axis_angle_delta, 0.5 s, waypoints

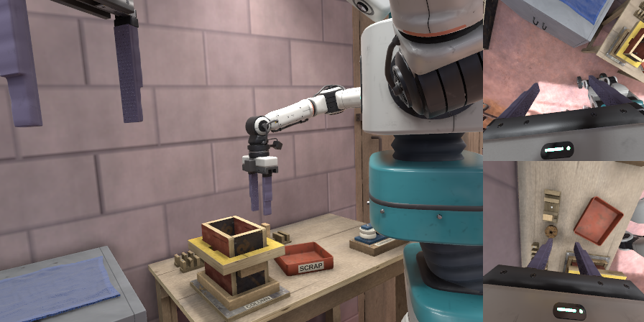R 459 -260 154, 1 2 -100, -81 59 0, 56. L 416 405 450, 0 0 -100, 0 -100 0, 128. Base. Camera 127 675 431, 38 -92 -12, -92 -37 -6

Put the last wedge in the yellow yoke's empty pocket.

right position: 1.8 -7.0 -5.1; rotation: -0.93 0.38 0.01 1.5
left position: 0.0 0.0 0.0
base: 0.0 0.0 0.0
